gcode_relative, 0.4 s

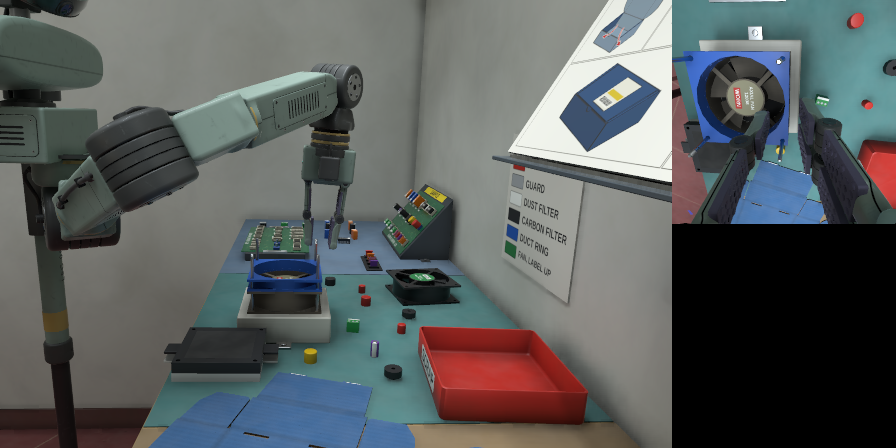R 627 -19 164, -7 0 -100, 100 1 -7, 28. Base. Camera 592 -880 366, 7 98 -21, 100 -6 3

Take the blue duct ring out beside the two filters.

G91 G1 X0.0 Y0.3 Z-33.1
